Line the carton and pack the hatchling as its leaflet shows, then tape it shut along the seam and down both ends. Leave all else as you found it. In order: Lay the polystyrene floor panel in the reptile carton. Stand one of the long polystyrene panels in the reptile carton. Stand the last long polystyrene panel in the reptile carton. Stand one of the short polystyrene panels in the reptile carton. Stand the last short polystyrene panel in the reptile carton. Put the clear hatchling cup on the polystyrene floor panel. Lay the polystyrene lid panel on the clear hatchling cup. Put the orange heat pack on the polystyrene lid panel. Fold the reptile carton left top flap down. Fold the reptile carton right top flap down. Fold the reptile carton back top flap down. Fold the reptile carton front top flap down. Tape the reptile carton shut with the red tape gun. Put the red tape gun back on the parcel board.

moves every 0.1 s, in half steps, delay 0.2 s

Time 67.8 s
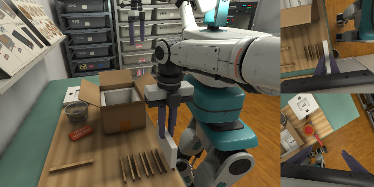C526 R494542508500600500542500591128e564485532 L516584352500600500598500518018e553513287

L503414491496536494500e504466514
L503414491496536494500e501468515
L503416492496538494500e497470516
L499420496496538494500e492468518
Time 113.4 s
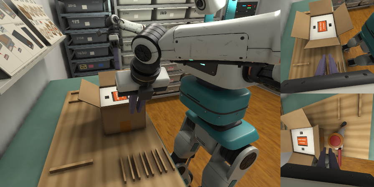C526 R463573474508591458490542590012e518535539 L491573367481584551594502533012e567509292

R499544472 L485536533
R504526482 L493522521
R503508492
L500500500
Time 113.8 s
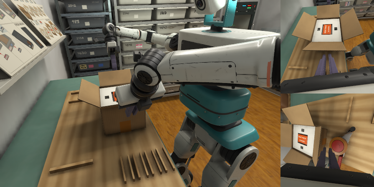C526 R461582468511588454479547586012e516538538 L487580374476579556592500540012e562512292

hold
hold
R500488494 L497488508
R501476485 L495476515
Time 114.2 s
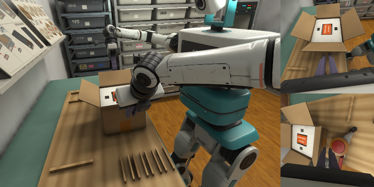C526 R462582468511588454479547586012e516538539 L487581374475579556592500540012e562512292

R502466482 L495468521500498500500
R506458477 L494462523e492474516
R510450465 L493456533e488470523
R512448451500498500500 L489454545e479470529
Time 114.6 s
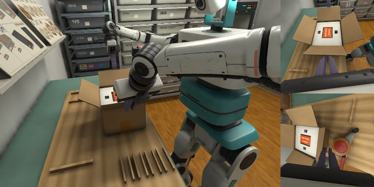C526 R462575464511588454479547586012e512543536 L486574378475579556591500541012e561508295

R514456439 L484460558e471472536
R516468429502500501500e442516453 L482472570e462472544
R518486422512500502500e440498448 L482490578e455478550
R519504420523500506500e437480438 L481510580e450486553
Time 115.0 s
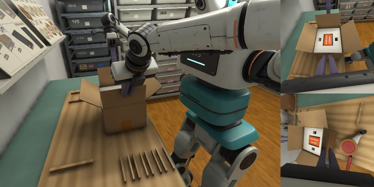C526 R465566451511589456479546586011e499549527 L483566390475579556591500541012e555501303

R520526422527500507500e441474437 L481532574e451496551
R517544432529500508500e452470441 L485546562e455504546
R513558450529500508500e461472447 L491552545e465510534
R509560463527500507540e468476451 L494552530e473512524
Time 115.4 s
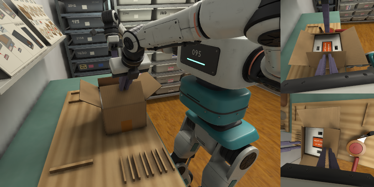C526 R469571435506597476477525594011e486544513 L478572406475579556591500541011e544500315

R505550479527500507540e472478452 L498546518e480512516
R499532489527500507540e476474454 L499536510e487510508
R491516489518500504540e485474465 L501522504e492508504
R481504483506500502540e491474478 Le498504499
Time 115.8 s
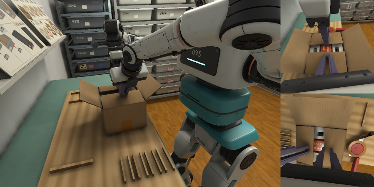C526 R470581430501600498476503597043e480538502 L477580411475579556591500541012e539502319

R470502475500500500522e493474478
R472502465e491476471
R481500456e490486469
R494502456
